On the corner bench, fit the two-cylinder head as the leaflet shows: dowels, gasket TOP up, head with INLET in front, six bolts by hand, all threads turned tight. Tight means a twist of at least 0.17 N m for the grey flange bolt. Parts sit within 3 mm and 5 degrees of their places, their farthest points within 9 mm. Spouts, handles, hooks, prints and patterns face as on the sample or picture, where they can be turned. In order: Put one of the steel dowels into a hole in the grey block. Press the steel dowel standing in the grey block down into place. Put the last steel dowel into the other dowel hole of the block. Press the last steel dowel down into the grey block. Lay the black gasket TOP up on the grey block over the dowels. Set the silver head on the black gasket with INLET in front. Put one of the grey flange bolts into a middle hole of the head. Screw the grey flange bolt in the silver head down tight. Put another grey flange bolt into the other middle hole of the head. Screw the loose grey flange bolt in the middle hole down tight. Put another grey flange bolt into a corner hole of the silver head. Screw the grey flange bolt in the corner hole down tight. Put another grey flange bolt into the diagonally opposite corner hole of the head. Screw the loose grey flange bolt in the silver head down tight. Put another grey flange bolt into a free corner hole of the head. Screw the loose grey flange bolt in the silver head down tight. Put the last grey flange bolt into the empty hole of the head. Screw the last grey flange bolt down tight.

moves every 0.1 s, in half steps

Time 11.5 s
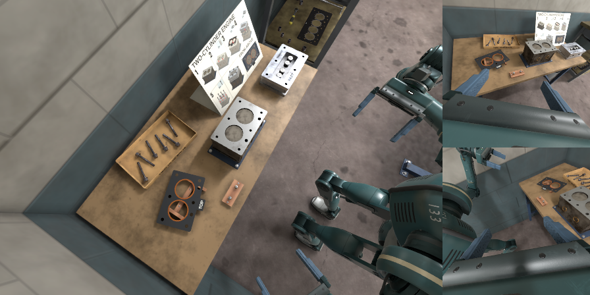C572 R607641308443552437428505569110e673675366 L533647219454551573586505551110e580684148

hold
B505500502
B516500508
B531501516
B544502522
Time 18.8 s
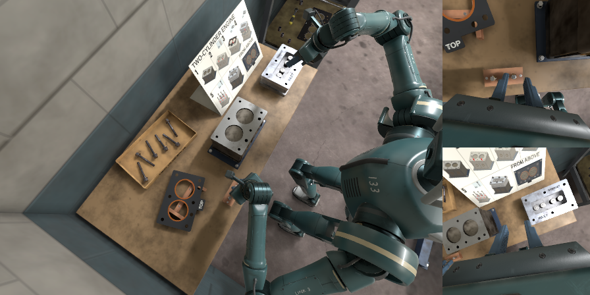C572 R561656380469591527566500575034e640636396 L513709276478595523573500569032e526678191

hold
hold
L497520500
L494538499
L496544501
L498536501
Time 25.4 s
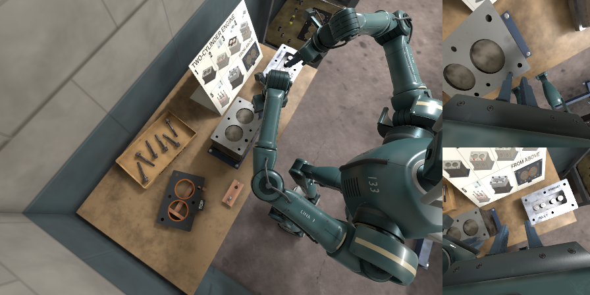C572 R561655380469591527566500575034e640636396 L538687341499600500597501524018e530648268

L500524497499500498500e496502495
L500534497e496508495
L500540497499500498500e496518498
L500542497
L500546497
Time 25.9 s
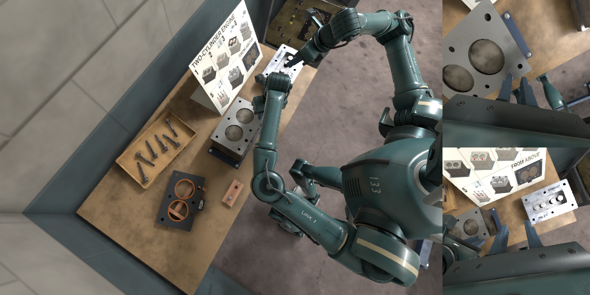C572 R562655380469591527566500575034e640636396 L538689341498600501597502524018e530648268

L499548496
hold
R495502504
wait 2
L500516497498500497500
L498486491500500500500
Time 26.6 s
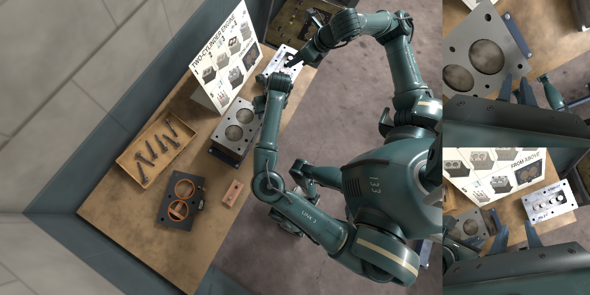C572 R561656380469591527566500575034e640636396 L538689341497600500597503524018e530647268

L497464455504494502500
L493454416505488504500e454466417
L486474396505482504500e451472400
L476496391506478505500e455494392
L469510391509476506500e460510383
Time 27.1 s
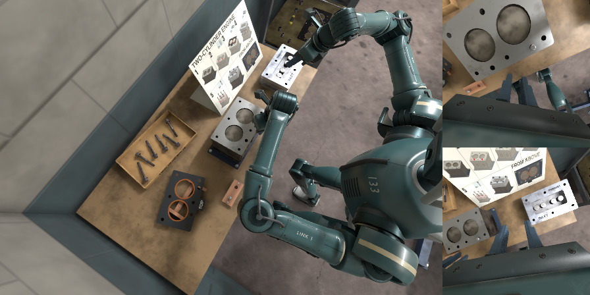C572 R561656380469591527566500575034e640636396 L535682320492600505593506536018e519642246

L466516393511474504500
L460524395512472506500
L455530399510470507500
L451534404512470506500
L449536408512472506500
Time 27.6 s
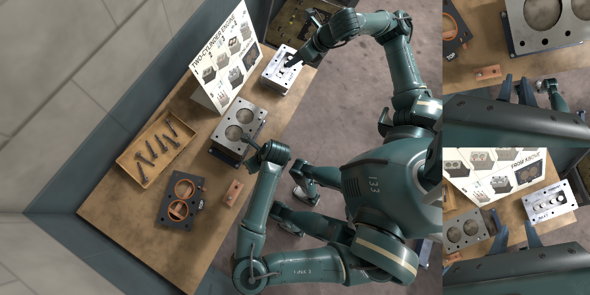C572 R561656380469591527566500575034e640636396 L523689291483598513580506560018e516648212

L448542409512474506500
L446546413512476503500
L447550422511480502500
L450554432510484503500
L463554453507488502500
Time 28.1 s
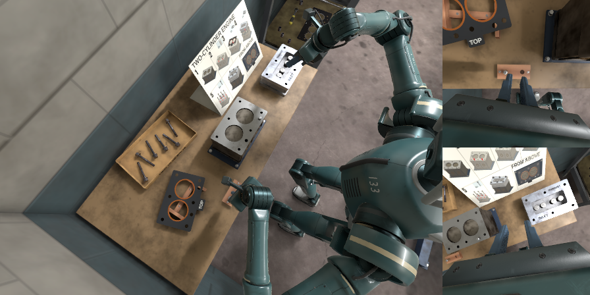C572 R561656380469591527566500575034e640636396 L509702268476595520565501576018e526655183

L477546472504492502500
L489528488
L496510495
hold
hold
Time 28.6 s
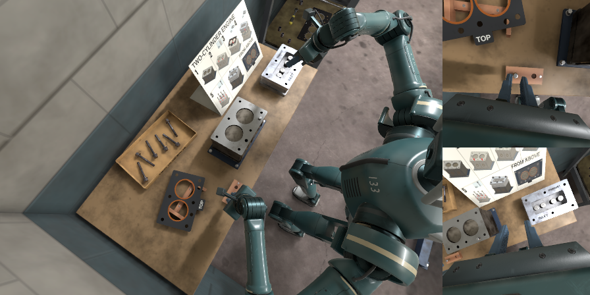C572 R561656380469591527566500575034e640636396 L506709264474594520563500578018e529657178

hold
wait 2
L500514503500500500514
L498528507
L496534505
L497532502
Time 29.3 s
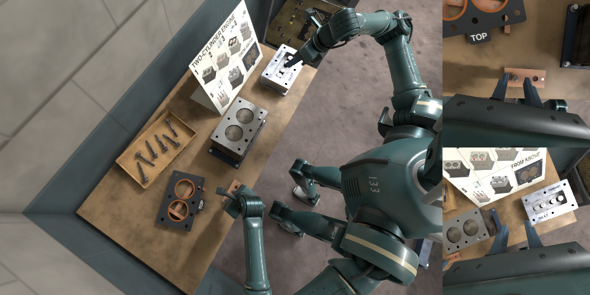C572 R561656380469591527566500575034e640636396 L505714265474595520563500578032e528659179

L500528500
L501524502
L501514502
hold
hold
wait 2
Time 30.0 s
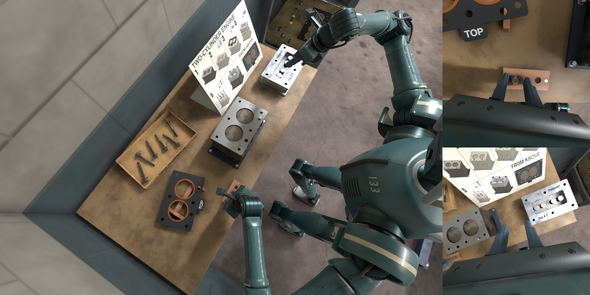C572 R561656380469591527566500575034e640636396 L506719265474594520563500578032e528660180

L500500500499500498468
hold
hold
hold
hold
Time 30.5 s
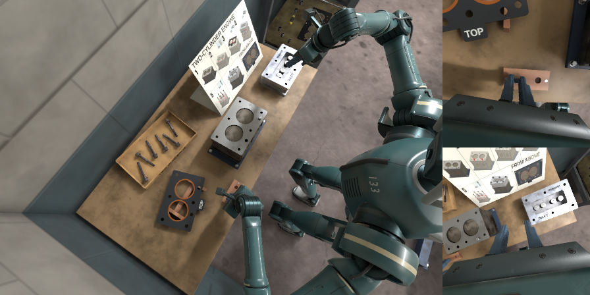C572 R561656380469591527566500575034e640636396 L505719265475595520563500578011e528660180

hold
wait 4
L500484503
L502454506500502500500
L507426522500506500500
L511412542500512500500
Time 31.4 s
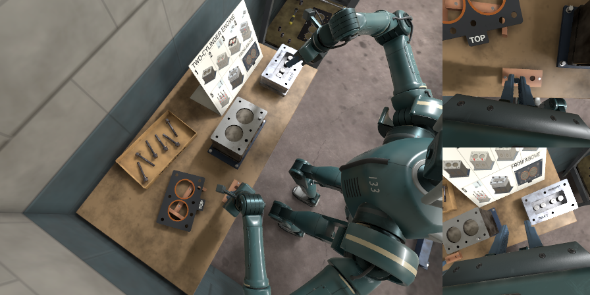C572 R561656380469591527566500575034e640636396 L506709267475595520564500577011e527658182

L517410560500516500500
L520414570500520500500e465470571
L524422579499522498500e465468581
Re500500500 L526430585500524500500e470470587
L528440591500526500500
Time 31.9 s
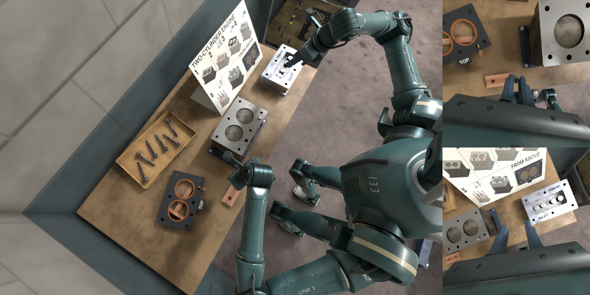C572 R561656380469591527566500575034e640636396 L512686288480595524578500563011e518651201

L529450596500528500500
L529468600501524502500
L529486600503520500500
L523510582503516500500
L515530554503510500500
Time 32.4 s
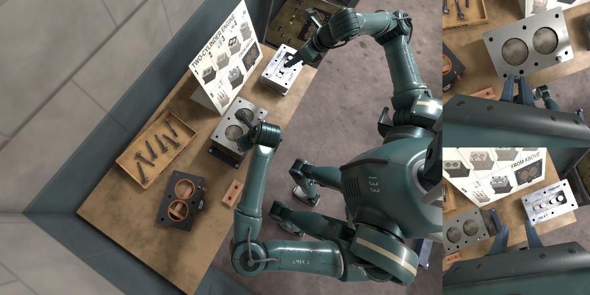C572 R561656380469591527566500575034e640636396 L519680314486595528589500545011e515647227

L509534526
L503518508
hold
L500500500500502500500
hold
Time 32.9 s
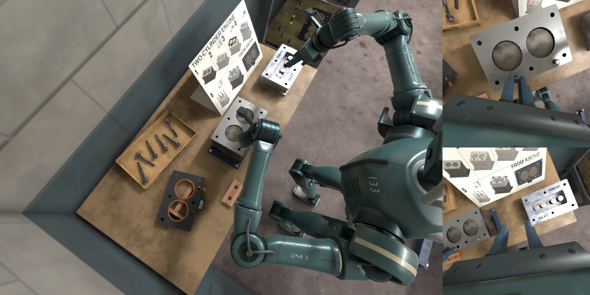C572 R561656380469591527566500575034e640636396 L520684317486595529590500543011e515649230

L500500500500500500500
hold
hold
L500506500
L500514500
L500518500
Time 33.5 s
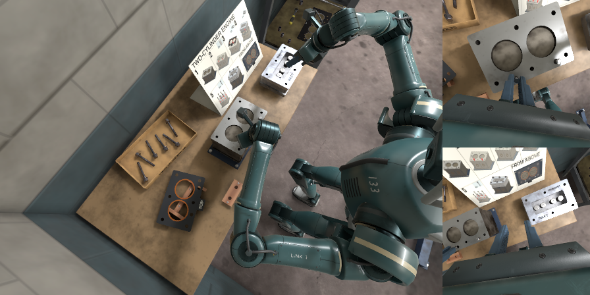C572 R561656380469591527566500575034e640636396 L520686317486595529590500543011e515650229

L502518499
L502518499
L500516500
L498514501
hold
hold
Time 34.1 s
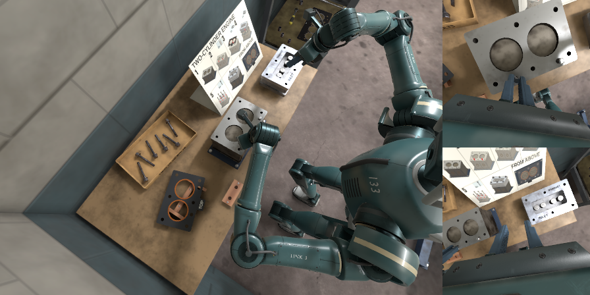C572 R561656380469591527566500575034e640636396 L521688317486594530590500543011e515652229

L500508500500500500510
L500500500500500500506
L500490500
L500478500497500500500
L506482501482500493500
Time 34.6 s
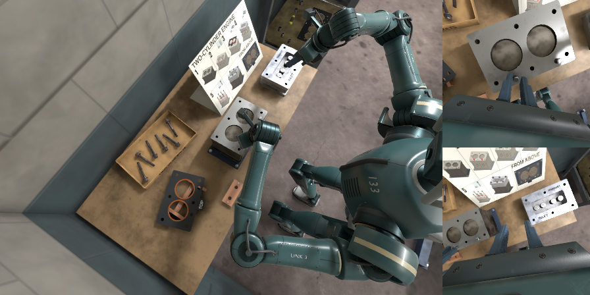C572 R561656380469591527566500575034e640636396 L521686317487595527590500543017e515650229

L511490504468500487500
L512498506461500484500
L514500505463500483500
L510508503477500489500
L503518500
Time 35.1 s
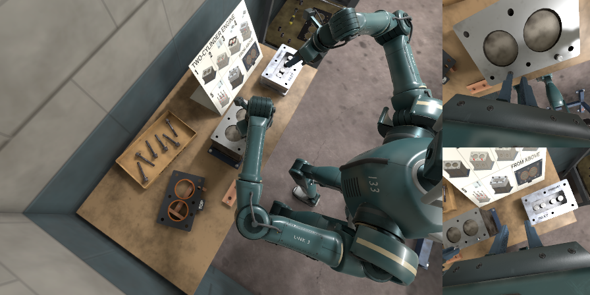C572 R561656380469591527566500575034e640636396 L524686319499600500590501543017e519646245

L500524497
L500526497
L500530497
L500536497
L500538497498498497500
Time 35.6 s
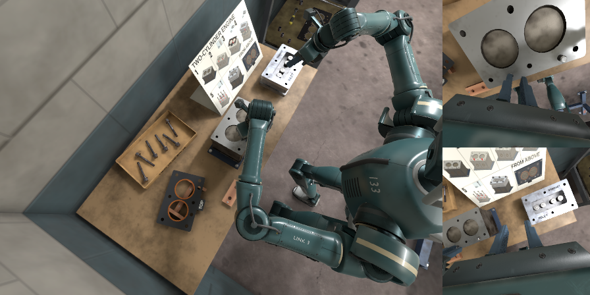C572 R562655380469591527566500575034e640636396 L524689318498600501590502543017e518648245

L502546496
L502548496
hold
hold
hold
L502548496498500494500
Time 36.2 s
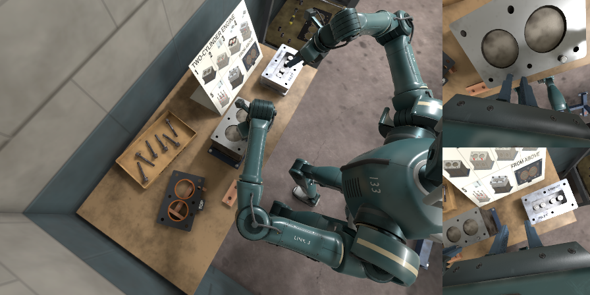C572 R562656380469591527566500575034e640636396 L524689318497600501590503543017e518648245

hold
hold
L499514496498498497500
L492484493500496500500
L463460470503490500500
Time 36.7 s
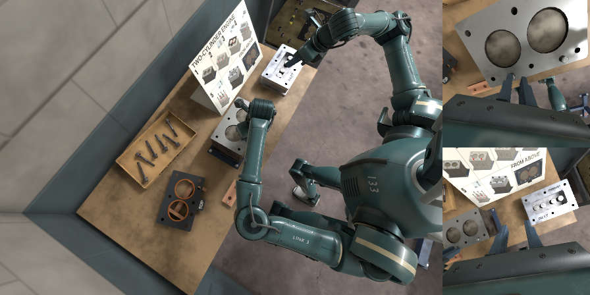C572 R561656380469591527566500575034e640636396 L522686317495600500589504545017e518647245

L435450446503482500500
L418472433503474500500
L410496429502470503500
L409510428504466505500
L409518428504462505500
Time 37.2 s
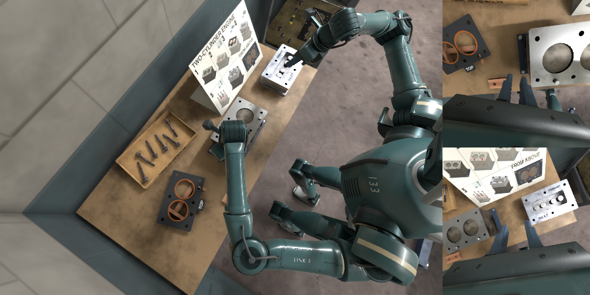C572 R561655380469591527566500575034e640636396 L499683297493600502573504568017e515645227

L412526428502462503500
L413530430504462502500
L413534430505462504500
L414538431505462504500
L416544433504464505500
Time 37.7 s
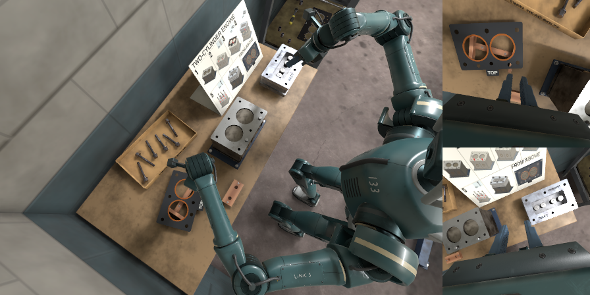C572 R561656380469591527566500575034e640636396 L475692277489599503544502590017e516650212

L418546436504466505500e503514470
L422552438504472502500e503514480
L431554444504476502500e504520485
L450554460502484503500e503522490
L468548477502490503500e500516497
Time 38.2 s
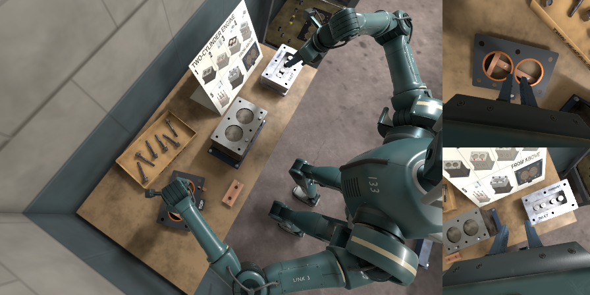C572 R561656380469591527566500575034e640636396 L458706263487599503523500597017e516655207

L484528489
hold
L502502499
hold
hold
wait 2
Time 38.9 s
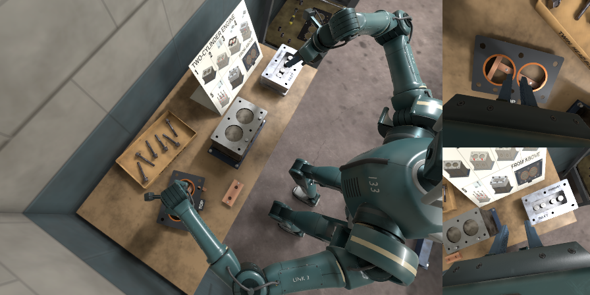C572 R561656380469591527566500575034e640636396 L456709262486599503522500598017e517656206

L501516502497500490517
L502532503494500482500
L504538505494500482500
L504534502497502485500
L503532500498502491500
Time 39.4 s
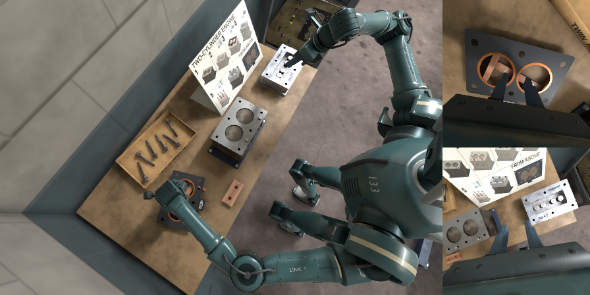C572 R561656380469591527566500575034e640636396 L457715262498600500522501598034e516658215

L500528500
L500516500
L500504500
hold
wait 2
L500500500500500500466
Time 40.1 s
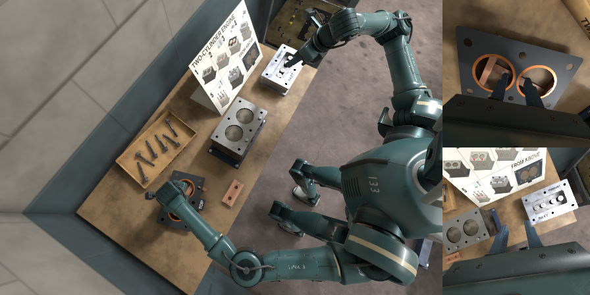C572 R561656380469591527566500575034e640636396 L457720262500600499522501597034e516660216

hold
hold
hold
hold
hold
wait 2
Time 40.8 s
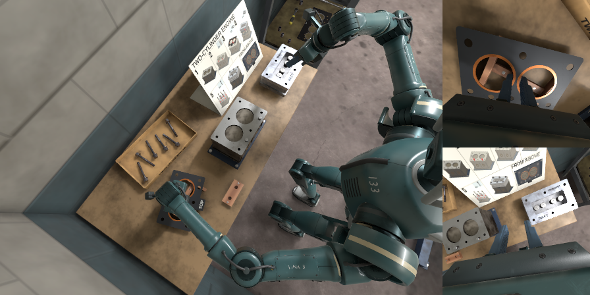C572 R561656380469591527566500575034e640636396 L457720262500600499522501597017e516660216

L501468502
L504434505
L517410523500502500500
L533406541500504500500
L545410554498506501500
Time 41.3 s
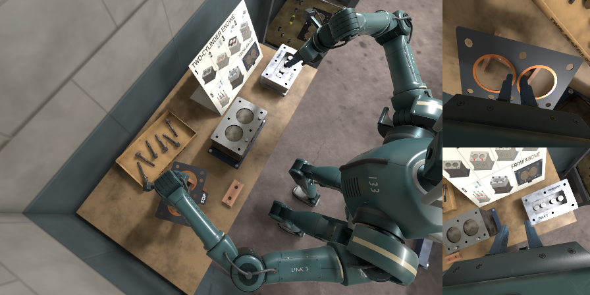C572 R561656380469591527566500575034e640636396 L461703267500600500524500597017e515653216

L551420562499508498500
L556432568499508498500
L560440575500510500500
L565448578500510500500
L567456580500510500500
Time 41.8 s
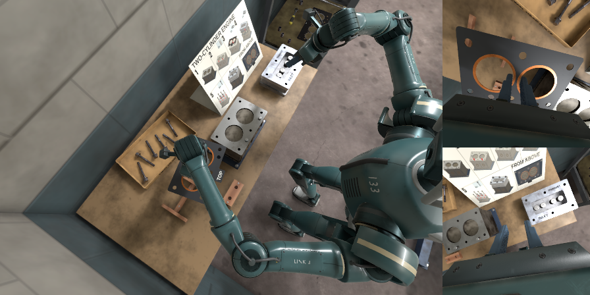C572 R561656380469591527566500575034e640636396 L479683289500600499533501595017e515645225

L569466583502512499500
L569474586502514499500
L570482585499512498500
L571488587499512498500
L571496587500512500500
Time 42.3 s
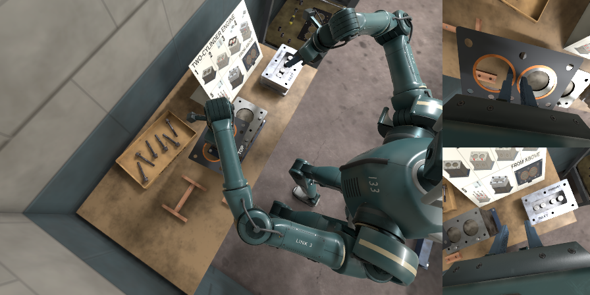C572 R561656380469591527566500575034e640636396 L498677313501600498544501590017e518641243

L569504586501510502500
L566514583502508499500
L561524576502506499500
L546534556500504500500
L531536535500504500500
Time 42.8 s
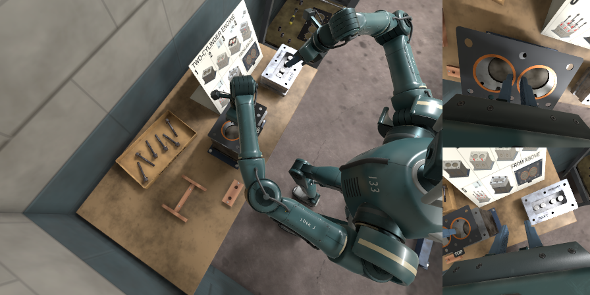C572 R561656380469591527566500575034e640636396 L513684333500600498549501587017e526643261

L513522515
hold
L500498500
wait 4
L500508497
L502516493
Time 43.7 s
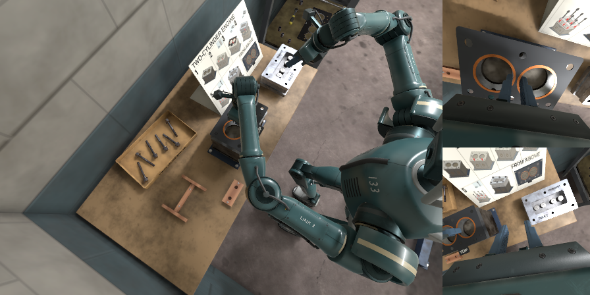C572 R561656380469591527566500575034e640636396 L514686334501600499550501587017e526644262

L502520493
L500520497
L500520500
L500518500
L500510500
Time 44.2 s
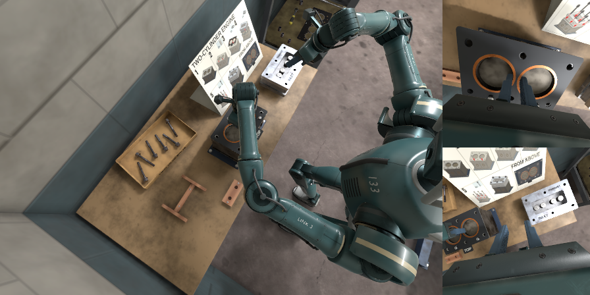C572 R561656380469591527566500575034e640636396 L515692333500600499550501587017e525647261

hold
hold
L500500500500500500500
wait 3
R507504520502486493491 L500500500500500500517
R514510542505470486500 L499496498
R518530559505450479500 L496472491501500502500
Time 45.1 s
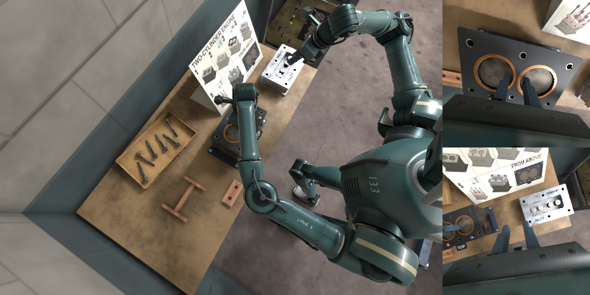C572 R563657385471592525557496582025e642637396 L514692333500600499550500587032e525647260

R520550565507432472500 L489446478504502505500
R521556562506424471500 L476430453506504508500
R519554556504422472500 L462426431510506513500
R518552551504420475500 L453428420512510516500
R517552550501420477500 L454432417513510518500
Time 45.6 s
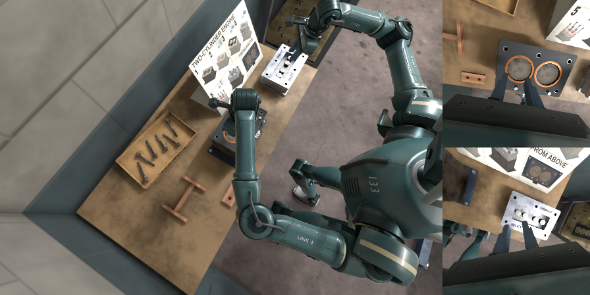C572 R568671401483598512488486598025e648644398 L507673319490599507554499584034e519639243

R517554550497420480500 L454436417513510518500
R517558550497420482500 L451440417512510516500
R518562551495424484500e496514501 L450444415509508516500
R517564550495430486500e493512500 L454452417509506516500
R512558536494448492500e494510499 L463470433506506511500
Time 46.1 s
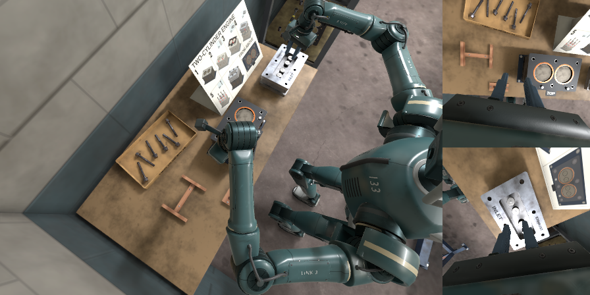C572 R573688415496600500424497565025e647648398 L494657296476595520561499579034e516635217

R507548522496468495500e497514500 L473488450502504506500
R504524512499486498500 L485498473
R501506504500496500500 L496500491501500502500
hold
R500500500
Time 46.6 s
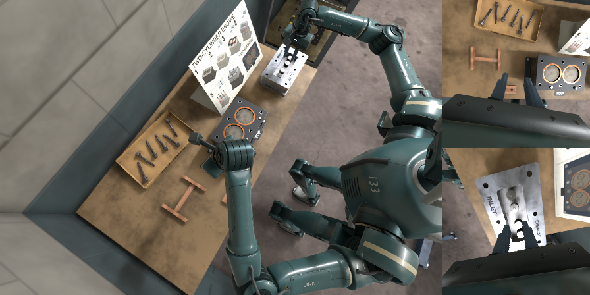C572 R574694418499600497415500553025e646650398 L490656288473594522563500578034e517637210

hold
hold
hold
R499518498
R497536500
R499546498502498499500
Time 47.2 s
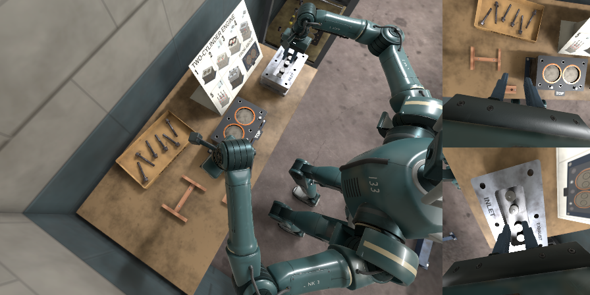C572 R574699418499600498415500553025e646651398 L490656288473594521563500578034e517637210

R499546498
R500544500
R500542500
R500540500
R500532500
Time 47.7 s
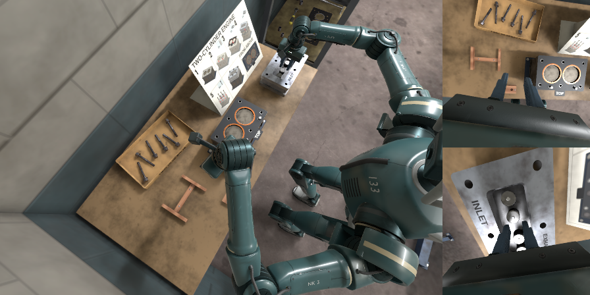C572 R574711418499600498415500552025e646655398 L490656289473594521563500578034e517637210

R500516500
hold
hold
R500500500
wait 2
R500500500500500500539
R500498500
R500496500
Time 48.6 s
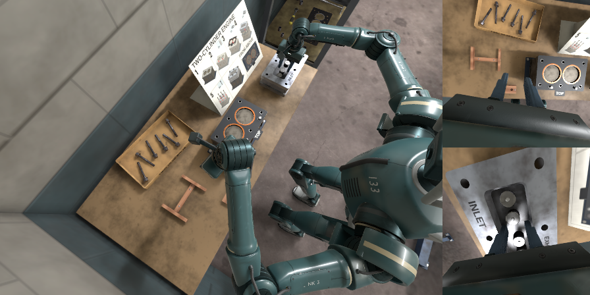C572 R574712418499600498415500552039e646656398 L490656289473594521563500578034e517637210

R500494500
R500492500
R500490500
R500484500
R500478500
R500470500
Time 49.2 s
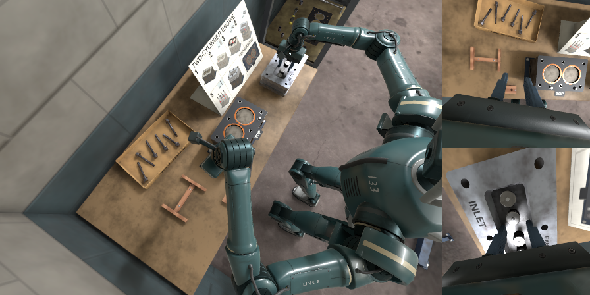C572 R574712418499600498415500552041e647656398 L490656289473594521563500578034e517637210

R500464500
R497458500
R495452496
R495452496
R496458495
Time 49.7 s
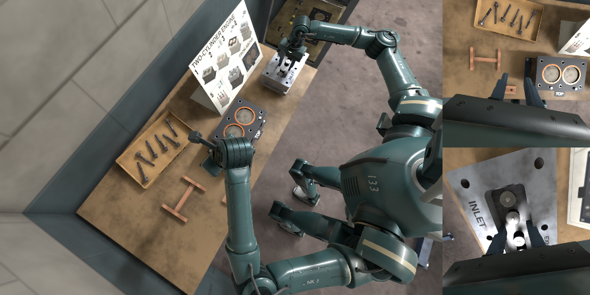C572 R574710418500600498415501552041e647655398 L490656289473594521563501578034e517637210

R496462498
hold
hold
hold
R496438495
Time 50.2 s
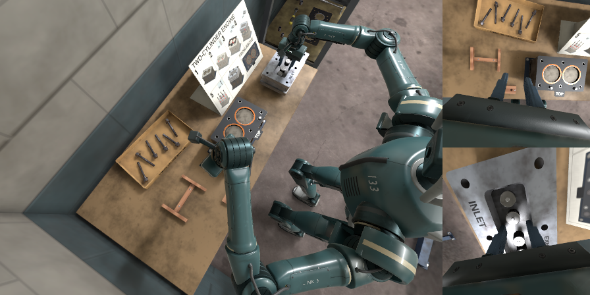C572 R574709418500600498415502552041e646655398 L490656289473594521563501578034e517637210

R494408492
R484390482
R477392469
R471400461
R471404457 L502498496
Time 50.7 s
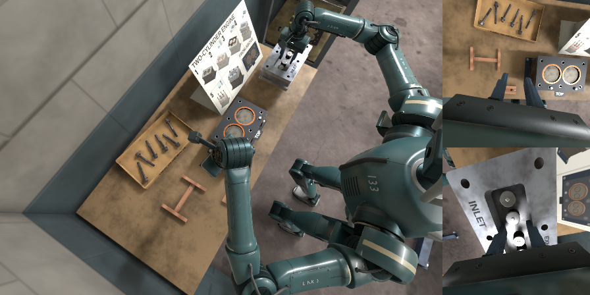C572 R569691412501600498415502553041e642649397 L490656289473594521563501578034e517637210

R468408454
R466410451e464460492
R464414447
R463418443e460456487
R462422441501498504500e461452484
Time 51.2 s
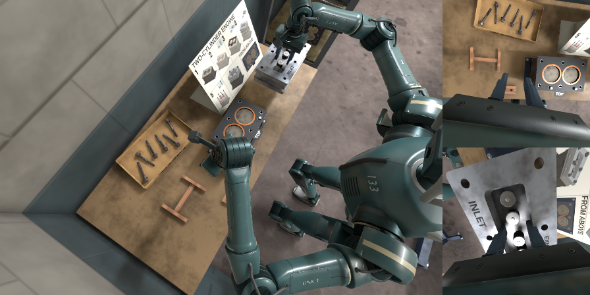C572 R560676398500600498415502553041e633642395 L490656289473594521563500578034e517637211

R462426441e461448481
R462430441e462448479
R462432439e458456476
R461436437e455460473
R460440435e456452468
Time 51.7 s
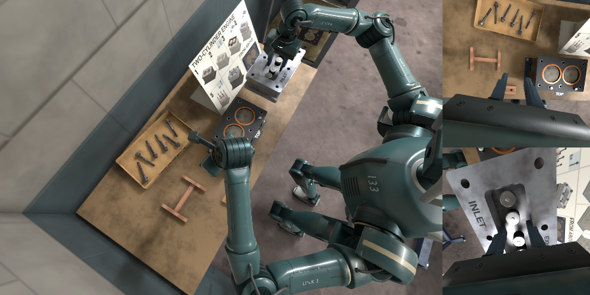C572 R548667382500600498415501552041e622633390 L490656289473594521563501578034e517637210

R458446434e455456466
R460450433501498502500
R458454434
R458456434
R457462432
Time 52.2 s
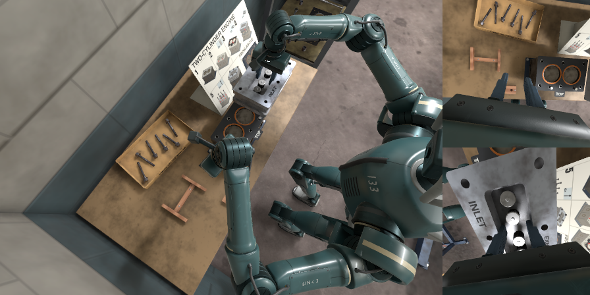C572 R536663364501600498415502552041e609627381 L490656289473594521563500578034e517637210

R459466431501498504500
R460470433
R460474433
R460480433
R461486434
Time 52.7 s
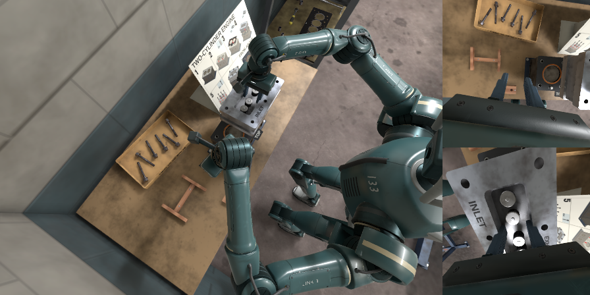C572 R525665348500600498414501551041e596626369 L490656289473594521563500578034e517637210

R464492437
R466498441
R476502453
R486502471
R497490490
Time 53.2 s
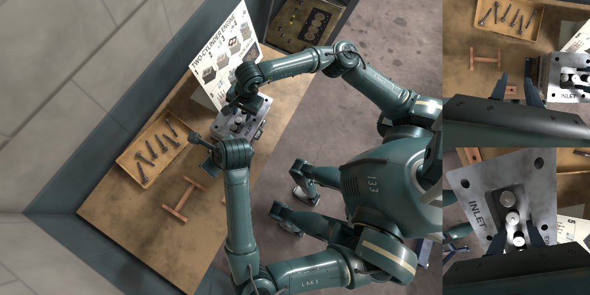C572 R516674334500600498414501551041e587630359 L490656289473594521563500578034e517637210

hold
hold
R503466498
hold
hold
hold
